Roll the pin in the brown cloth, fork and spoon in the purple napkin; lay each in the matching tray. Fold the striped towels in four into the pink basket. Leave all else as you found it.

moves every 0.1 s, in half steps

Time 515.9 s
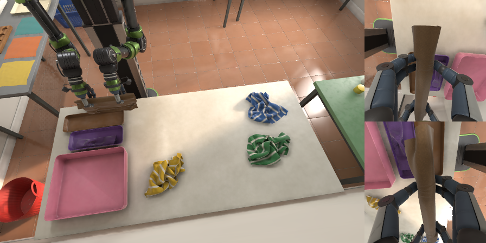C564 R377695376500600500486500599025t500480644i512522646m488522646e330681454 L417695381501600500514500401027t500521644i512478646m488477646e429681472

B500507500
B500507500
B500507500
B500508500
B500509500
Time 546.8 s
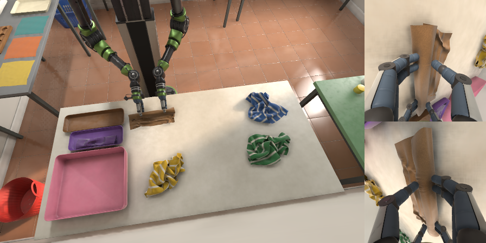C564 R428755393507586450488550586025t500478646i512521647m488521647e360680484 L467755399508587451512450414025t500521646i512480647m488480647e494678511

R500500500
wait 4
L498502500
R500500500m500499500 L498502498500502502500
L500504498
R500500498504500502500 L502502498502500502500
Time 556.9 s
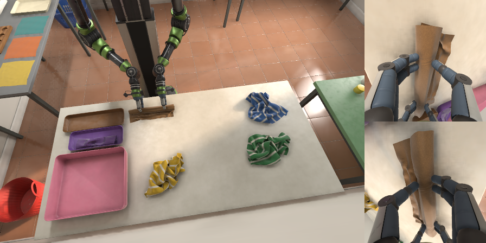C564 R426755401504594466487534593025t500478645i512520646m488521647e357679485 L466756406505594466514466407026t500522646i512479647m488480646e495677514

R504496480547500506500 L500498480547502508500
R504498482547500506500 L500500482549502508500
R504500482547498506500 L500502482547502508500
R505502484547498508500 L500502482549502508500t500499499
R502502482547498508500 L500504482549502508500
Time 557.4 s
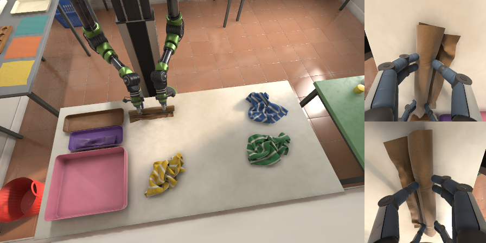C564 R427756398500600500487500599025t500478645i512520646m488521647e369681478 L466756403500600500514500401026t500522646i512479647m488479646e487681501

R503502484549500508500 L502504482549500508500
R502504482549500506500 L503506484547500506500m500501501
R503506484547500506500t500500501 L503506484547500506500i500501500m500501500
R503506484547500506500m500499500 L503508486547500506500t500496499i500504499m500504499
R503508486547500508500 L503508486547500506500t500494498i500507498m500506498
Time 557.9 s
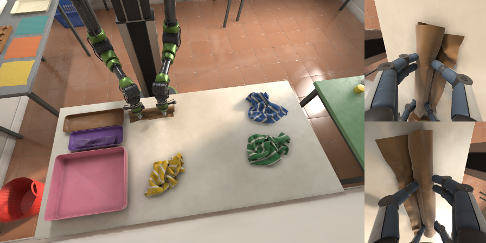C564 R427757395495594534487465593027t500478646i512522646m488522647e381681462 L467756400495594534513535407027t500521645i512478647m488477647e482681481

R503508484547500508500t500501500 L503510486547500506500i500507498
R503510486547500508500i500498500 L503512486547500506500t500494499m500507498
R501510486545500506500m500496499 L503512488547500508500t500494499i500508498m500508498
R501508490537500505500 L501510490539500504500t500494498i500510497m500510497
Ri500496500m500495499 Lt500498499i500508498m500507498
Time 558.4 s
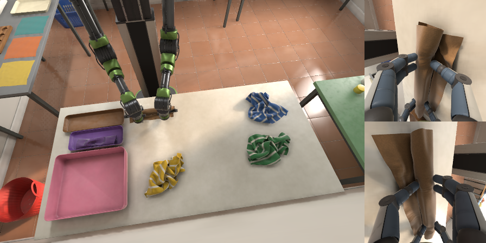C564 R427758392491577563489436576027t500479645i512524647m488524647e391674441 L467757397490577563510564424026t500519644i512476647m488476647e480676457

Ri500495500m500494499 Lt500499500
Ri500494499m500494498
Rt500498500m500493498 Lt500499500
Ri500494498 Lt500497500m500507499
Ri500494499m500494499 Lt500496499i500508498m500507499
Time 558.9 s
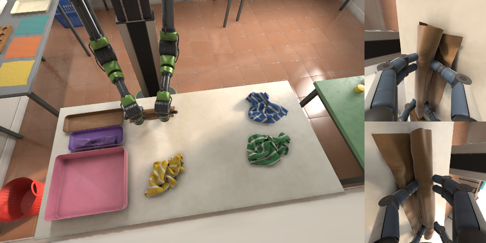C564 R428757392491574567490433573026t500479645i512522647m488522647e392673438 L467757397490574566510567426024t500519644i512478647m488477646e479675454

R500500500500500500500i500494499m500494499 L500500500500500500500m500508499
Lt500496499i500509498m500508498
Ri500494498 Li500508498
Rm500495499 Lt500495499i500508498m500508498
hold
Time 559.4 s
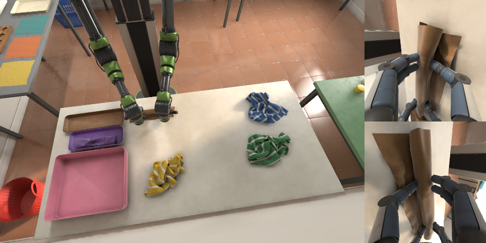C564 R428757391491573567489432573025t500477646i512520646m488519646e392673438 L467757396490574567509567427020t500517644i512480646m488480646e479675453

Rt500499500i500498499m500498499 Lt500499500i500505499m500504499
Ri500499499m500499499 Lt500501500i500503499m500503499
Rt500499500m500500499 Lt500503501i500500499m500501500
Ri500500499m500501500 Lt500505501i500497500m500498500
Ri500501500m500501501 Lt500505501m500497501
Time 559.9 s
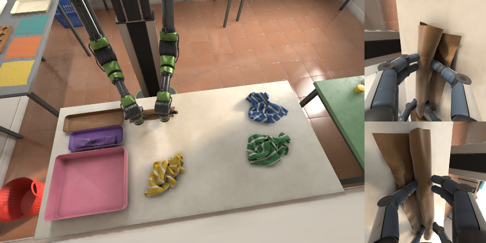C564 R428757392491574567489432573026t500477645i512520646m488520645e392673438 L467757396490574567509567427023t500520645i512480646m488479646e479675453

Rm500502501 Lt500504501i500497501
Rt500497500i500502500m500503500 Lt500504501i500497501m500497501
Ri500502500m500503500 Lt500503500i500497501
Rt500496500i500503500m500503500 Lt500504500i500498500m500498500
Rt500496501i500502501 L500502504i500499500m500499500
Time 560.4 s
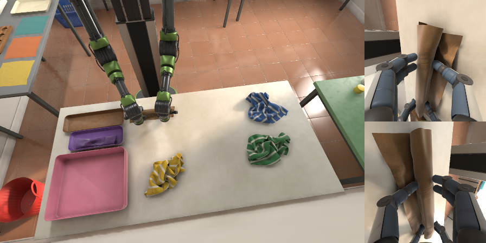C564 R428757392491574567489433573029t500477645i512522646m488523646e392673438 L467757396490574566510567427030t500523645i512476647m488475647e479675453

R498502502496500500500t500495501i500502501 L501502506498498498500t500505501
R500498500494500501500 L501500506496498498500m500501500
R500494498492500501500 L500494504494498497500t500506502
R502488496490500501500t500495501 L500490502492500497500
R500486498490500499500t500496501 L500486502492500497500t500505501
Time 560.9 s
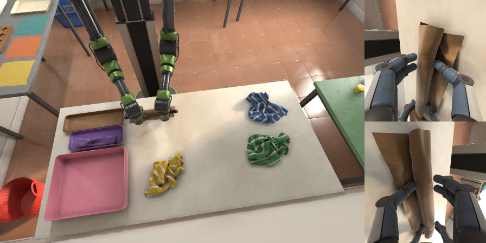C564 R428756391491576564490435575034t500473645i512524647m488524646e392674440 L467756397491576564511565425033t500526646i512475647m488476647e480676456

R500486500486500497500t500499501 L498488502488500497500
R500488504482500498500t500502500 L498488504482500498500t500501500
R499492508474500496500 L499490508474500496500t500498500
R499492512467500495500t500503499 L499490512467500495500t500497500
R497490514461500494500 L497492514461500494500
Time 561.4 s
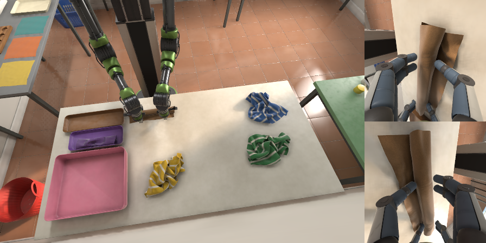C564 R428754391492585552488448584034t500474646i512524647m488524646e387678450 L467754397493585552512553416034t500527646i512475647m488476647e480679467

R497490516457500494500i500499500m500499500 L497492516457500494500t500498500i500501500
R497492516453500494500t500503499i500497499 L497492516453500492500
R497494516453500494500t500501500i500499500m500500501 L497492516453500492500
R497496516453500492500 L497494516453500492500
R497498514455500494500m500499500 L497498514455500494500t500498500i500501500m500501500
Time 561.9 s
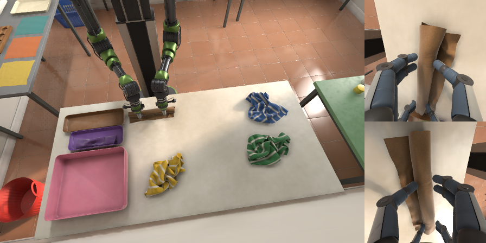C564 R428753393496598521487478597031t500476645i512523646m488524647e377681468 L467753399498598522514522403032t500525646i512476647m488476647e483682488

R497500514455500494500t500502500i500498500m500497499 L497500514455500494500
R497500514455500494500t500501500i500499500 L497500516457500494500i500502500m500502500
R497500516455500492500t500502500i500498500 L497500516455500494500
R498500518455500492500t500500501i500499500m500500501 L497500516453500494500t500499500i500502500m500502500
R498502518455500492500t500502500i500498500m500499500 L498502518453500494500
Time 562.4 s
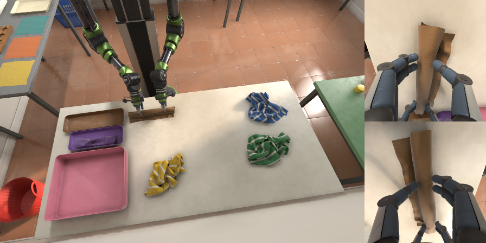C564 R427753395501599489487511598027t500477645i512522647m488522646e366681480 L467753401502599489515489402028t500523646i512478647m488478647e488680505

R498504518455498494500t500501500i500499500m500500501 L496504518455500494500t500498500
R497504516459498494500m500499500 L495504516459502494500m500501500
R499506512463498495500m500499500 L497506512463502493500
R499506508469500495500 L499506508469502495500
R501508506474500496500 L498506504474500496500
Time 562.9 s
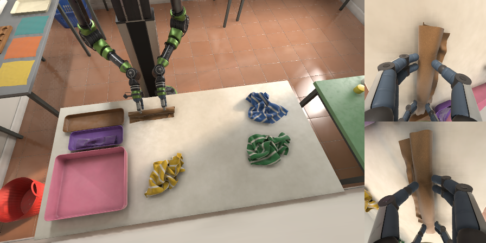C564 R427754398505592461487539591026t500478645i512521646m488521647e358680485 L466754404506592462513461409025t500521646i512479647m488479647e495677513

R500508502480500496500 L498508502480500498500
R500512500484500497500 L500512500484500497500
R500510498 L500510498490500499500
hold
Lt500500499
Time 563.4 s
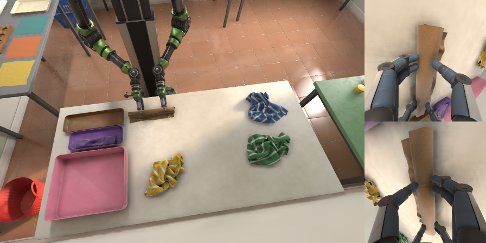C564 R427756397506587451488549586026t500478645i512521646m488521647e357679484 L466756403507587451513451414026t500522646i512479647m488479647e497677513

hold
Rt500501500
Lt500499500
R500500500
R500498498t500502500 L500500496
R500498496500498498500 L501500494502500502500t500498500
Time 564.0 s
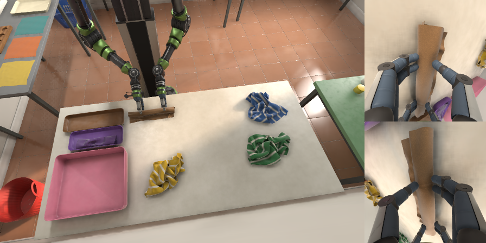C564 R427756397506587451488549586026t500478645i512521646m488521647e357680484 L466756403507587451513451414026t500522645i512479647m488479647e497677513

R500498496
R500498496506500499500 L502498496506500501500
R501498492520500502500 L501498494520500502500
R503496488533500505500 L503498488535500505500
R502496482543500506500 L502496482543500506500
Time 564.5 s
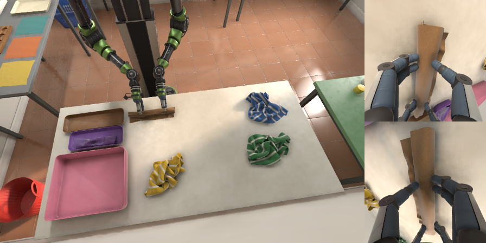C564 R427756396505592462487538591025t500479645i512521646m488521647e359680484 L467755402506592462514462409025t500521645i512479647m488479647e494678512

R504496482545500506500 L502498480547500508500
R504496480547500506500 L502500480549502508500
R504498482547498508500 L502500482549502508500t500500501
R504500482549498508500 L503502484549502508500
R505502484549498508500 L502500482549502508500
